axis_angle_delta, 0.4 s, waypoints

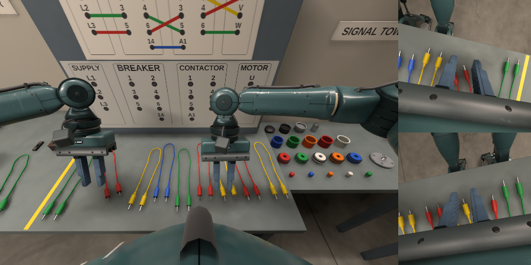R 316 -62 109, -51 -2 -86, -3 100 0, 20. L 315 260 130, -50 0 -87, -1 100 0, 26. Base. Head 0 44. Camera 111 0 490, 72 0 -69, 0 -100 0

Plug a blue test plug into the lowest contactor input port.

right position: 4.1 15.3 -6.0; rotation: 0.38 -0.54 0.75 1.1
left position: 1.3 -1.0 -4.9; rotation: 0.03 0.08 1.00 1.9
